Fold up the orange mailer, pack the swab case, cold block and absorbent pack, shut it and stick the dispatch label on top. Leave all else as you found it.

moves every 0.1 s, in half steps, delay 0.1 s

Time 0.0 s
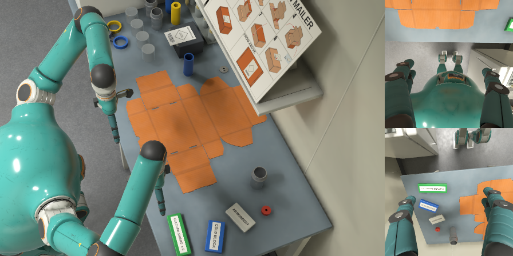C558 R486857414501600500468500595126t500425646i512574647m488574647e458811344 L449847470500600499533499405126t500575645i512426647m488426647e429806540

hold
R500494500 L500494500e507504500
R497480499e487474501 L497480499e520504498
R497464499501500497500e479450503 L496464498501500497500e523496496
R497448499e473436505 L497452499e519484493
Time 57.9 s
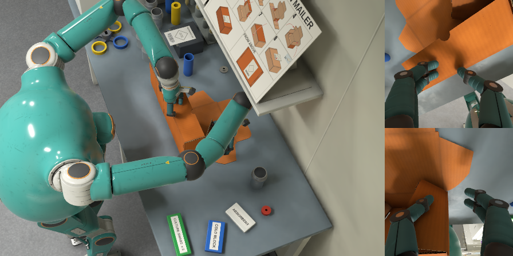C558 R540895476471595489535500406059t500461646i512538647m488538647e512836423 L502873502513599503476506403036t500525644i512473646m488472646e455807563

R480512509495502515500t500505500 L496520505507500496500
R468518512492502521500t500505500i500495500m500495500 L494518506506500494500t500504502
R463520512491500524500t500505500i500494500m500495500
R461520509491500524500t500505500i500494500m500495500
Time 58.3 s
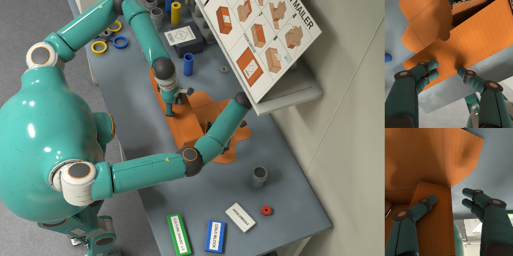C558 R534898478459590485534500406046t500469645i512532647m488533647e510839430 L501873502517598504476508403036t500525644i512473646m488473647e455806564

R462522502491500524500t500505500i500494500m500495500
R464524493491500524500t500505500i500494499m500494499
R469526486493500523500t500505500i500494499m500494499
R472526484492498521500t500505500i500494500m500495500
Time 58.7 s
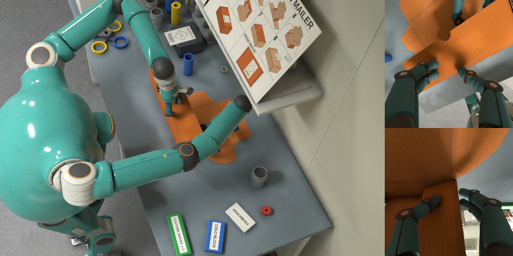C558 R526902477445582481534500406035t500474645i512526647m488527646e508843434 L501873502517598504476508403036t500526644i512473646m488473647e454806564

R473524481492498521500t500505500i500499500m500496500
R474520480492500518500t500499500i500501500m500496500
R480514482494500513500m500495500
R482508481495500507500
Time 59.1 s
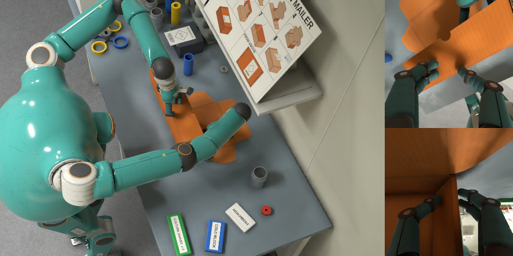C558 R520905473434571476534500406031t500475645i512525647m488521646e507848436 L501873502517598504476508403036t500526644i512473646m488473647e454806564

R483506482497500506500m500496500
R486504485497500506500m500495500
hold
R500500496t500501500m500495500
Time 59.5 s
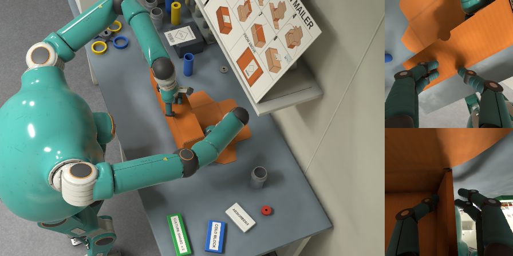C558 R517906470431568475534500406031t500473646i512525647m488516646e508849432 L501873502517598504476508403036t500526644i512473646m488473647e454806564

Rt500501500m500495500
Rm500495500
Rt500501500m500495500
R501502497t500506499i500496499m500497499 Lm500498500
Rt500517495i500488497m500490496
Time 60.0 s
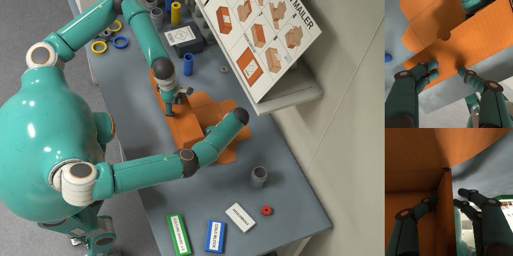C558 R517906470431568475534500406030t500471646i512525647m488512647e508848432 L501873502517598504476508403036t500526644i512473646m488473647e454806564

R502502496t500527490i500481494m500483492
R501502495t500529487i500482493m500481490 Lm500499500
R502502492t500529488i500487495m500478489
R504500491m500478489 Lt500502501
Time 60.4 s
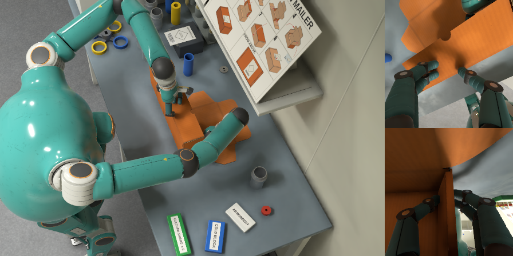C558 R517906470431568475534500406014t500479644i512511642m488510645e508849431 L501873502517598504476508403036t500526644i512473646m488473646e454806564

R505500493500500500500t500524490i500491497m500479490 Li500501500
R505498497t500517493i500491497m500479490e503490498 Lt500502501
R506498494 Lt500501501m500501500
Rt500518492 Li500501500
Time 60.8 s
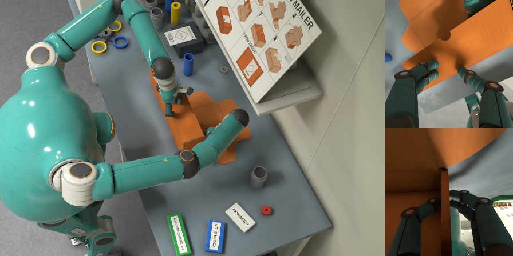C558 R517906469431568475534500406004t500485643i512506642m488505645e509848430 L501873502517598504476508403036t500526644i512473646m488473646e454806564

R506500494t500520491
R505500493e502490499
R505500493e503488498
Lt500501501
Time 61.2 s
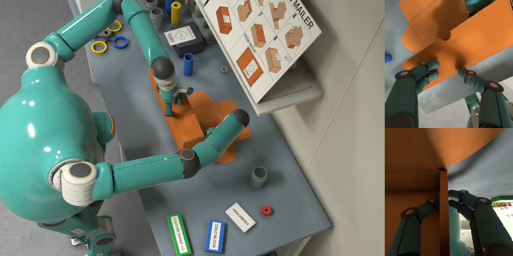C558 R517906468431568475534500406004t500484644i512506642m488504645e509846430 L501873502517598504476508403036t500526644i512474646m488473646e454806564

Lt500501501i500499500m500499500
R506500494
hold
Lt500500501i500501500m500501500
Lt500499501i500502500
Lm500502500
hold
Lt500500501m500501500
Lt500501501i500499500
Lm500500501
Lt500502501i500498500
R504500495 Lm500499501
R504500495498500501500
R502500496 Lt500500501m500499500
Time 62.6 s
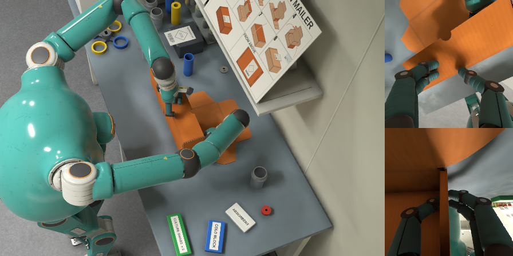C558 R517906468431568475534501406004t500484644i512505642m488504645e509846430 L501873502517598504476508403036t500526644i512473646m488474646e455806564

R502500499 Lt500499501i500502500m500501500
R502500499498500501500
R502500499 Lt500499501
R500500500 Lt500500501m500501500
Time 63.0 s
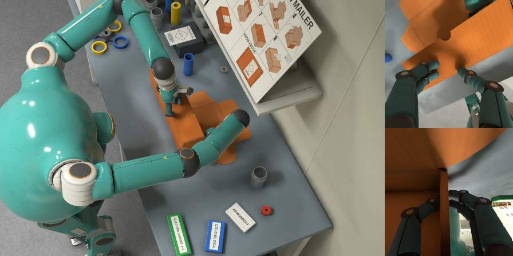C558 R517906468430567475534500406004t500484644i512506642m488504645e508847431 L501873502517598504476508403035t500526644i512475646m488473646e455806564

Li500499500
Lt500501501m500500501
hold
Rm500479489 Lt500502501i500499500m500499500
hold
R502500499499500498500t500515494i500496499m500484492 L500520504
R502500499500500493500t500510496i500499500m500487494 L501522506t500500501m500500501
R501500497503500489500t500507498i500501501m500490495 L503526505t500498501i500502500m500502500
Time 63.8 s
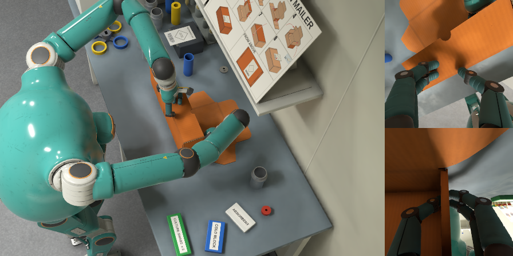C558 R517906468432569475534500406004t500484644i512507643m488505646e509846430 L501873502517598504476508403036t500526643i512474646m488473646e455806564

R501500497506500487500t500506498i500502501m500491496 L504528507t500497501i500503500m500503500
R501500497505502485500t500504499i500503501m500492497 L501530506t500498501
R501500497504500486500t500504499i500504501m500493497 L500530507t500500501i500501500m500503500
R501500497503500489500t500504499i500504501 Lt500501502i500499500m500502500
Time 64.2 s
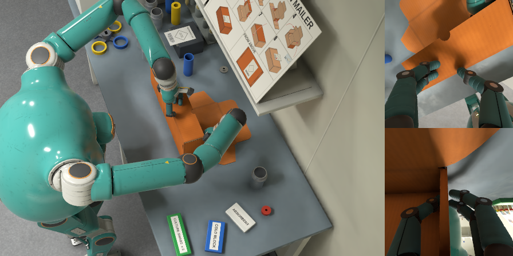C558 R517906468438575477534500406007t500482645i512509644m488504645e511843424 L501873501517598504476508403034t500525643i512476646m488472646e455806563

Rt500504499i500503501m500494498 Lt500502502i500498500
R502502499503500494500i500502501m500495498 Lm500501501
Rt500504499
Rt500503499 Lt500501502
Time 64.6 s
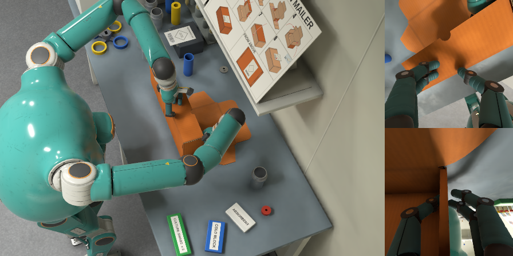C558 R517906468439576478534500406009t500482645i512512645m488504646e511843423 L501873501517599503476507403035t500525643i512475646m488472646e455807564

Ri500501500m500496498 Lt500500502i500501500m500502501
R503502501501500495500t500501499m500498499 L505516509t500502502i500499500m500500501e503496494
R505502504499500498500t500499500m500501500 L505496509t500507502i500494500m500495500
R506500506500500500500t500498500i500501500m500502500 L498480517504494500500t500512502i500489501m500490501
R507500508499500503500t500497500i500503500m500503500 L487468526503490501500t500511501i500489500m500490500
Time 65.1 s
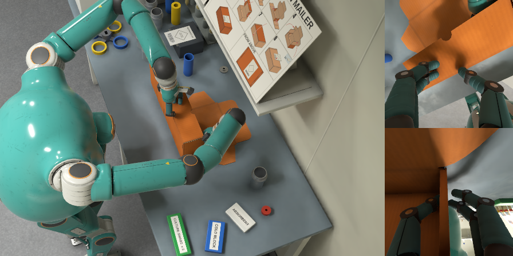C558 R517906468438575477534499406011t500481645i512513645m488505646e511844424 L501872503516599505476508403042t500529645i512472646m488471646e454805564

R506500506499502505500t500496500i500504500m500504500 L471472545498482504500
R506502506499500505500t500491500i500511501m500515500 L455488570495472507500
R523498512503500489500t500493500m500518500 L448498586493466509500
R544492520511500468500t500497500i500508501m500515500 L448500589494466510500
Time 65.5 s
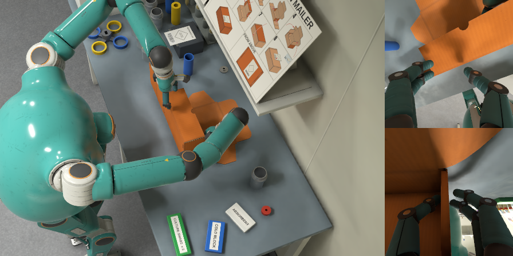C558 R519906470436573477534500406026t500474645i512520645m488514646e510844429 L494867514512599505492506400059t500538645i512463646m488462646e443803574

R557486522518500455500m500509501 L448498586496466509500
R560486523518500452500i500503501e511450468 L447498584496466509500e419498552
R552478521518500452500 L447500584494468510500e417496544
R539466514516500451500 L447500587494468510500
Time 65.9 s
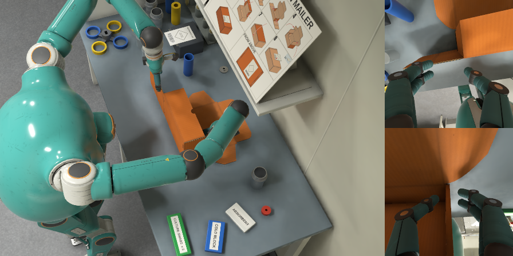C558 R532903475463592486534500406036t500472645i512526646m488526647e512833421 L482867533505600503517502402059t500538645i512462646m488462646e425803586

R520452507517500453500 L447508584495474507500
R505436501518498455500 L450518580498482504500
R496420500515492466500 L459536564499492503500
R490408503508486479500 L473552541
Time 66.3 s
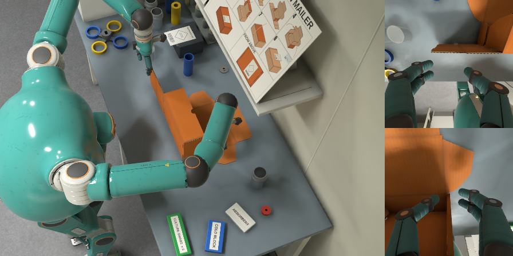C558 R536890477496600498535500406037t500473645i512526647m488526647e513820408 L471869550501600500534500406059t500538645i512462646m488462646e407806592

R490404503505482488500e490442483 L489566520
R490402503503480489500 L497570506
R469424507502482492500 L500552500
R441458514500486496500 L499524498500500500500
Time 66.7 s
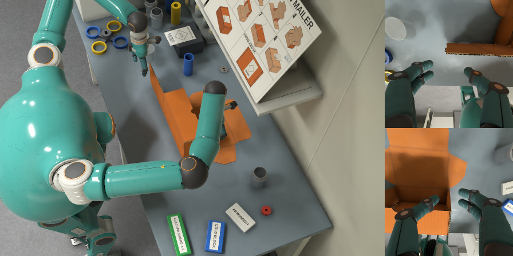C558 R534869478508600503547499412037t500473645i512526647m488526647e511809404 L468883554500600500533500406059t500538645i512462646m488462646e407810594

R419486520498488497500
R406502522498490497500 L500500500
R419518520499492498500
R446530515
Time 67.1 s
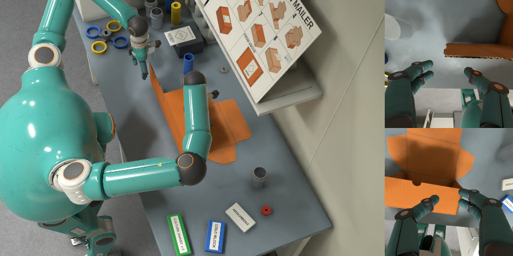C558 R517866482511599503554497416037t500473645i512526647m488526647e510807407 L468884554500600500534500406059t500538645i512462646m488462646e407810594

R472536507498498501500
R488534503e502508508
R497530502
R500526500
